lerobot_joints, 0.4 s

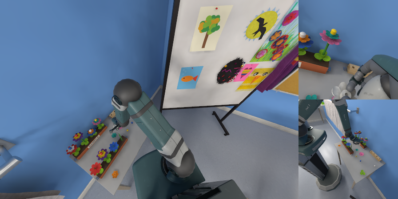R joints -32 43 123 -25 19, 475 290 182, -5 20 -98, 96 29 1, 4, tips 18 33 106, 18 60 108, 7 45 65. Torso joints 811. Base. Camera 15 148 962, 64 -21 -74, -32 -95 0
{"j1.pos": -32.1, "j2.pos": 43.0, "j3.pos": 123.0, "j4.pos": -24.9, "j5.pos": 18.9, "grip.pos": 4, "thumb_x.pos": 17.7, "thumb_y.pos": 33.1, "thumb_z.pos": 106.0, "index_x.pos": 18.4, "index_y.pos": 59.6, "index_z.pos": 108.0, "middle_x.pos": 6.7, "middle_y.pos": 44.6, "middle_z.pos": 65.3, "t1.pos": 811.2, "forward.pos": 0.0, "left.pos": 0.0, "turn_left.pos": 0.0}

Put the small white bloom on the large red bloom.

{"j1.pos": -44.1, "j2.pos": 35.8, "j3.pos": 127.8, "j4.pos": -22.3, "j5.pos": 19.4, "grip.pos": 0, "thumb_x.pos": 17.6, "thumb_y.pos": 35.2, "thumb_z.pos": 104.5, "index_x.pos": 19.1, "index_y.pos": 55.7, "index_z.pos": 106.0, "middle_x.pos": 6.7, "middle_y.pos": 44.6, "middle_z.pos": 65.2, "t1.pos": 811.2, "forward.pos": 0.0, "left.pos": 0.0, "turn_left.pos": 0.0}
